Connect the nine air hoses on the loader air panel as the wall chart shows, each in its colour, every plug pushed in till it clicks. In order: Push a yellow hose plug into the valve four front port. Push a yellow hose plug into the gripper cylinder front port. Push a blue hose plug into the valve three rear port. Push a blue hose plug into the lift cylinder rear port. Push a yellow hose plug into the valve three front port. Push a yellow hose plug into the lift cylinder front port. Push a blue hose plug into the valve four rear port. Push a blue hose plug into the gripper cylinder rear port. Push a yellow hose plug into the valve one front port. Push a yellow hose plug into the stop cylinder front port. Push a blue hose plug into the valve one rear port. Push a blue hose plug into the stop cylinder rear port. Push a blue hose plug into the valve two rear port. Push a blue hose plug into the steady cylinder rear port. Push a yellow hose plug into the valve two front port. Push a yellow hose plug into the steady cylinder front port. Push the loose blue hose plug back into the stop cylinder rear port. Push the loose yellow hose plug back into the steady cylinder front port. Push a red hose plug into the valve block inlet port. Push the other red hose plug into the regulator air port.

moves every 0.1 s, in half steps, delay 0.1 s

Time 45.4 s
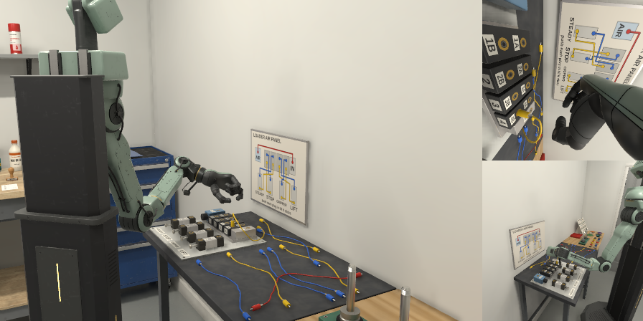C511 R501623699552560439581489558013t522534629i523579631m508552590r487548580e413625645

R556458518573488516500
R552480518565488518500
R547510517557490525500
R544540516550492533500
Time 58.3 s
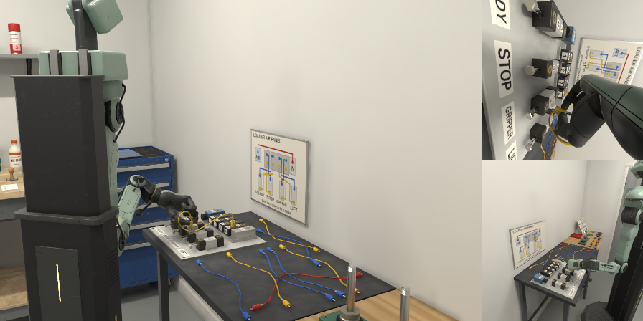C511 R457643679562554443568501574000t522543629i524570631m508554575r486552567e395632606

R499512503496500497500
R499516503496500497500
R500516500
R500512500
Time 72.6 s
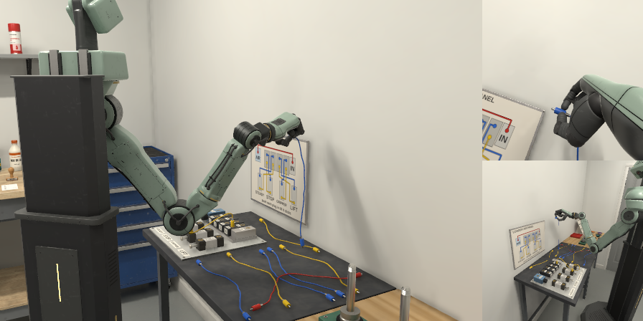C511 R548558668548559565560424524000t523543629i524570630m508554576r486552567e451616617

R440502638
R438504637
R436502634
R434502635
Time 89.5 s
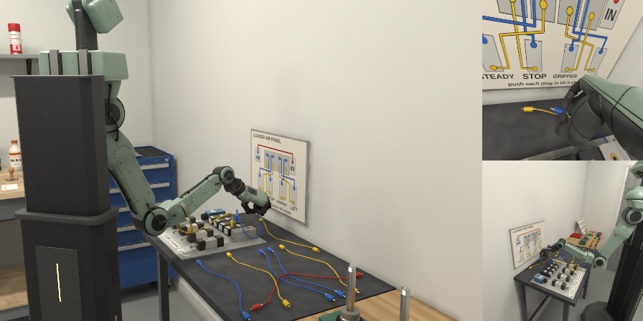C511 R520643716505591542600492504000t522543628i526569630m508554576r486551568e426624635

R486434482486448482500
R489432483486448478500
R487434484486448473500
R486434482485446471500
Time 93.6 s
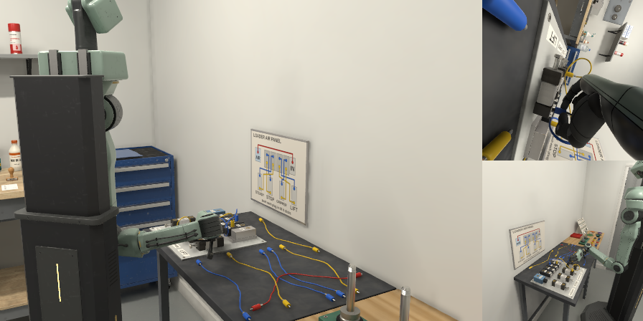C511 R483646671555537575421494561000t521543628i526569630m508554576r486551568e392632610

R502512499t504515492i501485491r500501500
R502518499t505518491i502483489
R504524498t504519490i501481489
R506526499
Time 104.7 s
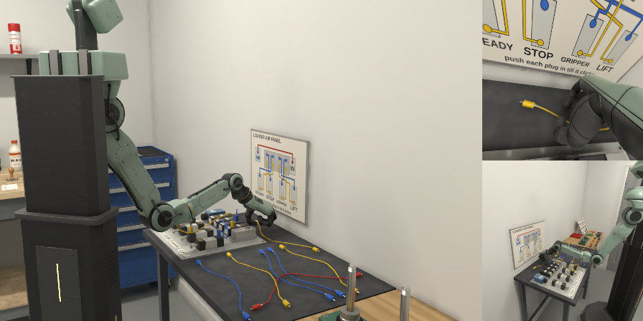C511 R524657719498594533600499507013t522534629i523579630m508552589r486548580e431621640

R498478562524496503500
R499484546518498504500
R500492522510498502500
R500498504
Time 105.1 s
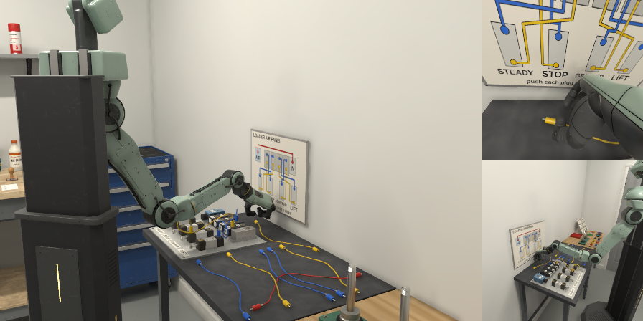C511 R524652732495588547600501510013t522534629i523579630m508552589r486548580e433619642

R500498500502500499500
hold
R500502500
R500508500500496500500
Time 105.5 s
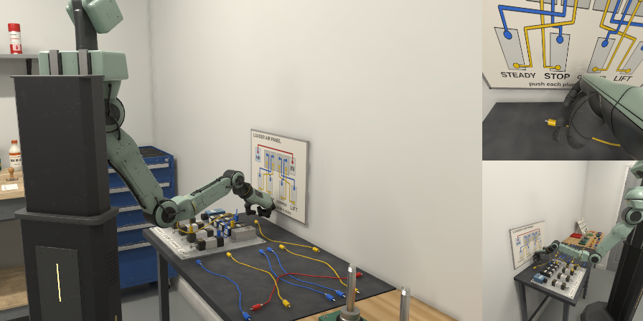C511 R524652732495588548599500510013t522534629i523579630m508552589r486548580e433619642

R500514500500490500500
R499522498500484500500
R497530499500482500500
R498526501500484500500
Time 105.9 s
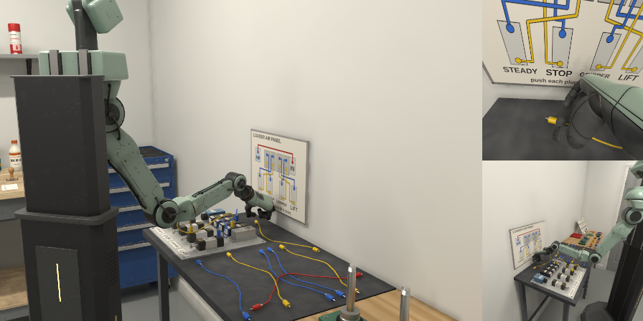C511 R523656732491588547598500519013t522534629i523579630m508552589r486548580e434619641

R498518501500490500500
R500508500502496499500
hold
hold
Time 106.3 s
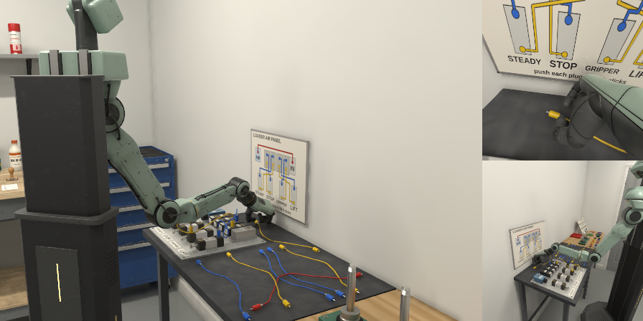C511 R523659732488588547597500526013t522534629i523579630m508552589r486548580e434619641

hold
R497506508
R495514516
R495520516
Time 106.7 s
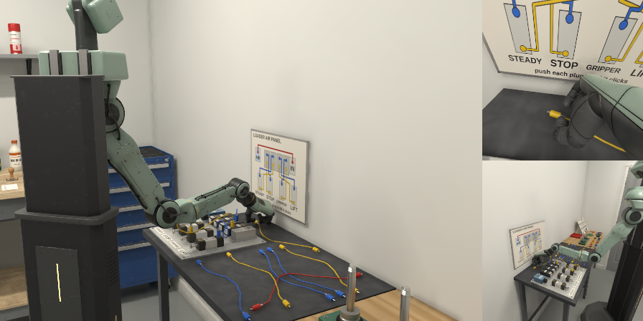C511 R523661734488587547597500526013t522534629i523579630m508552589r486548580e434619641

R496522513t500502500i500499501
R497518508t500501500i500500501
R499512503t500504499i500497499m500500499r500500499
Rt499500500i500498500m500501500r500499500
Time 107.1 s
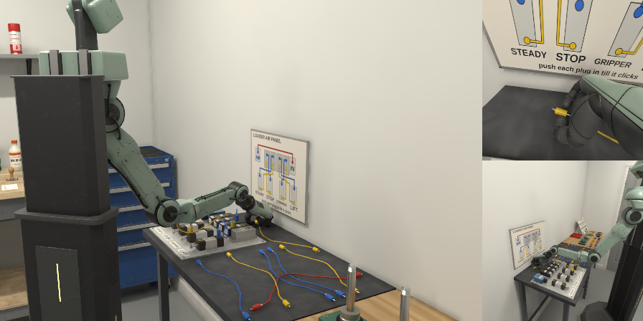C511 R522664736488587547597499526011t523535628i523578631m508552589r486548580e435619642

R499506498t499504500i500495500
R500506500i500496501r500500501
Ri500495500
Ri500495500
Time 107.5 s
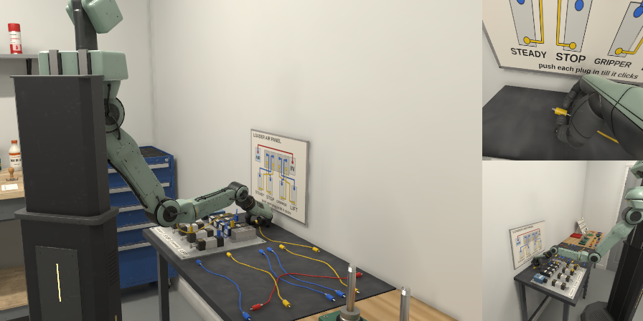C511 R522664736488587547597499525006t523538628i524574631m508553589r486548580e435619642

Rt500502501i501495500
Ri501495500
Rt499499501i500499500
Rt500504498i501495497m500500499r500500498
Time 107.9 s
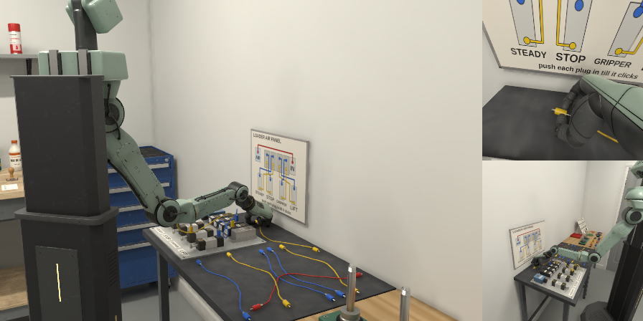C511 R522664736488587547597499525003t523539629i525569631m508553589r486548580e435619642

Rt500509495i501491494m500500496r500500496
Rt501513493i503487492
R499502498t501512494m500500496r500500496
R501492497t501513495i502487494m500500496r500500497
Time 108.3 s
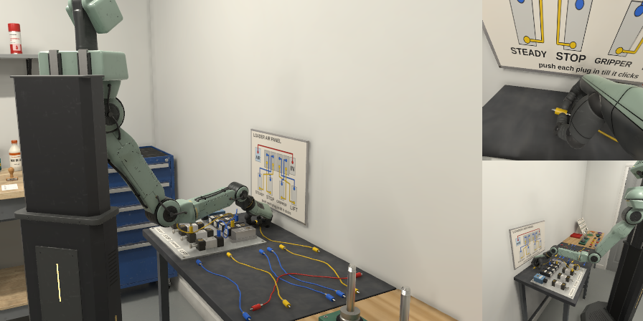C511 R522665736488587547597500525000t523541627i527568629m508553585r486548576e434619642

R502476495t500511496i500489495m500500496r500500497
R506446486504498495500t501507497i500493497m500500496r500500497
R511420474511498490500t501505498i501495498m500500496r500501497
R520396456514500484500t501506497r500501497
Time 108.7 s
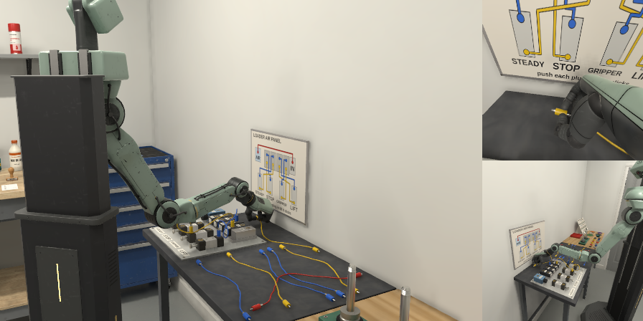C511 R524653733491586550596495526001t522540628i525567630m508553580r486549572e434620640

R528382441517498480500t501508497i501493497m500500497r500501497
R534376431518498478500t501510496i501492496m500501497r500501497
R537376423517500476500t502511495i502490494
R540384415514502475500t502512494i502489493r500501498
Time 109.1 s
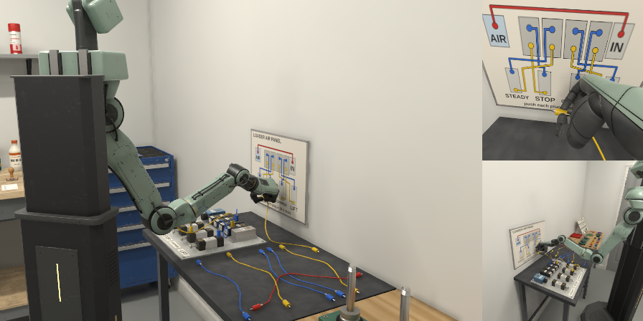C511 R531626718506579561594475524001t522541628i525567630m508554576r486550569e433623632

R545394408511502474500t502514494i502488493r500502499
R549400399508504476500
R553406392506506477500t502515493i503487493
R553412392504506478500
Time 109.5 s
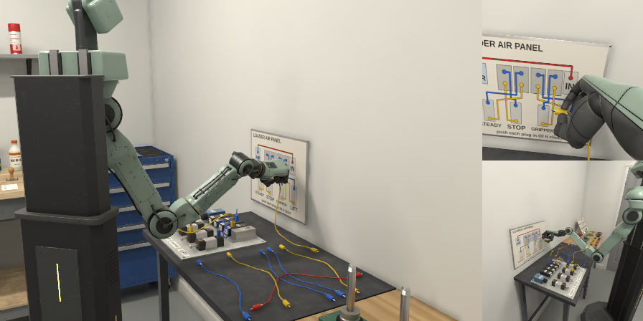C511 R543603696523572565587455519000t522541628i525567630m508554576r486552568e437623625

R553418392503508479500
R551424393501508479500
R548430399499506480500
R541434414497502481500
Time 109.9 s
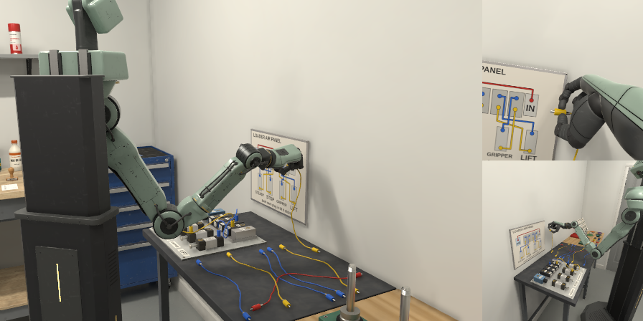C511 R555585672537567564580442514000t521541629i531566630m508554576r486552568e444619617

R533434429497500481500t504515492i496487493
R524428454497496481500
R512424476496492479500
R504426491495492478500t504511494i499491495m500500499
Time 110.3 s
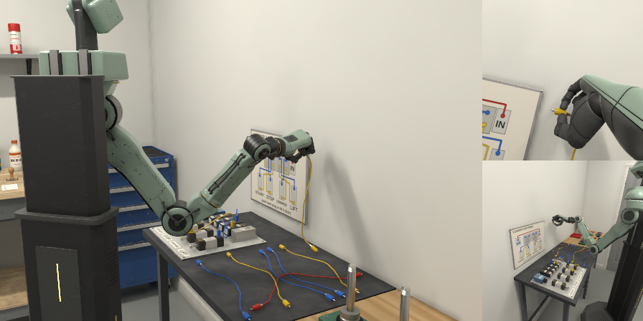C511 R561569661545563564570431519000t522541629i526567631m508554576r486552568e453614612

R499432498496492479500t503507496i499495497r500500499
R498448501497492486500i500495498
R500468500498494492500
R500486500500498496500t501507497
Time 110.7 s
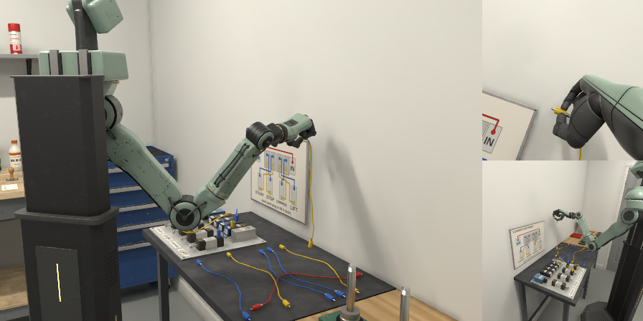C511 R561557661548559565560424524001t524541628i524568631m508554575r486552567e459610611

R500496500i501494497r500500501
hold
hold
hold
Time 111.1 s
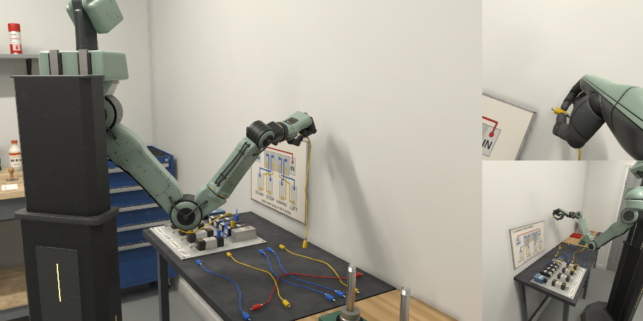C511 R561557661549558565560423524001t524541628i524568631m508554575r486552568e459610611

hold
hold
hold
hold
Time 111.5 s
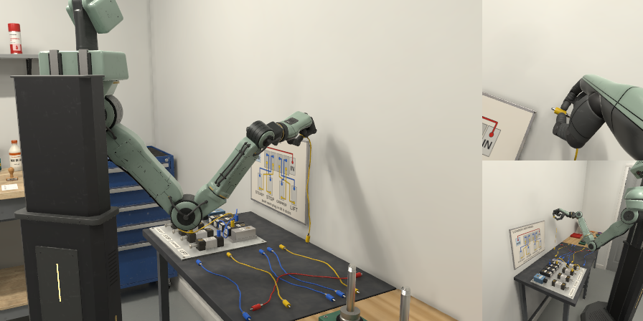C511 R561557661549558565560423524001t524541628i524568631m508554575r486552568e459610611

hold
hold
hold
hold
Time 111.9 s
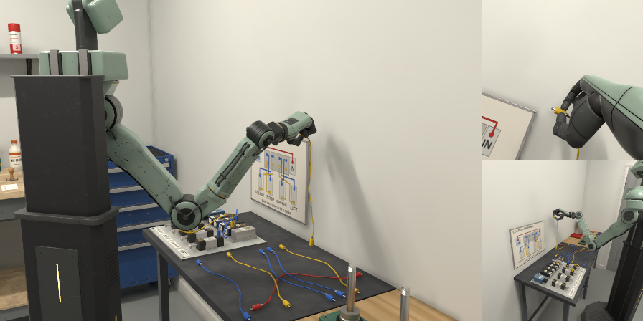C511 R561557661549558565560423524001t524541628i524568632m508554575r486552568e459610611

hold
hold
hold
hold
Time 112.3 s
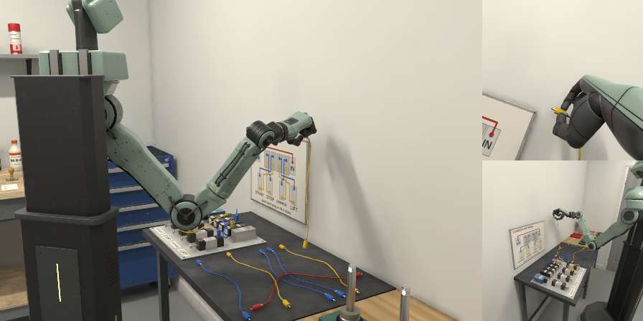C511 R561557661549558565560423524001t524541628i524568632m508554575r486552568e459610611

hold
R498498510
R495498521
R489500530
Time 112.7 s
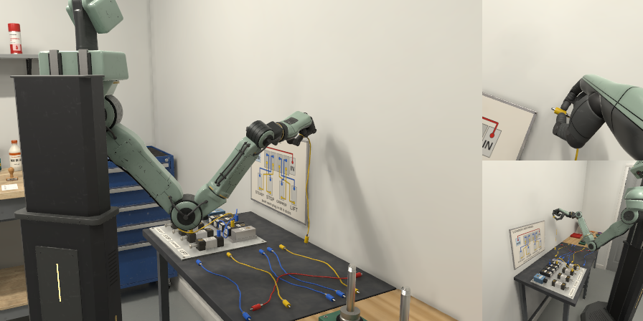C511 R560557663549558565560423524001t524541628i524568632m508554575r486552568e459610612

R483502538
R474502545
R464502552
R454502564t500507497i502493495
